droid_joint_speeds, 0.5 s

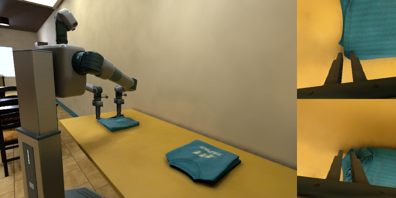R joints 71 0 -93 59 -105 78 82, 659 70 828, 0 0 -100, -34 -94 0, 20. L joints 68 37 -101 119 -118 78 67, 456 147 829, 0 0 -100, -34 -94 0, 20. Torso joints 799. Base. Camera -561 -966 1293, 85 49 -18, 50 -86 3

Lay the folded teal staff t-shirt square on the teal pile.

[0.10, 0.03, 0.05, 0.12, 0.06, 0.11, 0.05, 0.82, 0.11, 0.04, 0.08, 0.12, 0.14, 0.10, 0.02, 0.82, 0.000, 0.000, 0.000, 0.000]
